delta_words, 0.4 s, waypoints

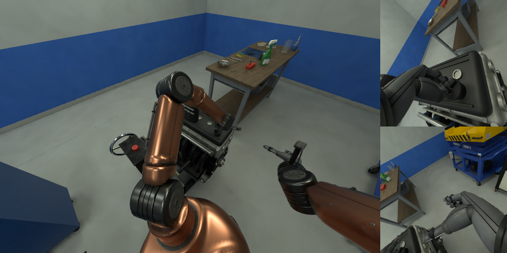R 326 418 245, -13 45 88, 93 35 -4, 81, tips 13 -10 103, 18 89 104, 3 90 105, -11 90 102. L 178 621 513, 0 100 0, 1 0 -100, 3, tips 14 -30 104, 20 -47 105, 5 -46 104, -8 -36 47. Camera 1604, 0 75 66, 100 0 0

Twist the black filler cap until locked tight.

R away 1 L right 1 down 3 away 1 cw 35 close 3t505461474i495523488m498519488r500500500
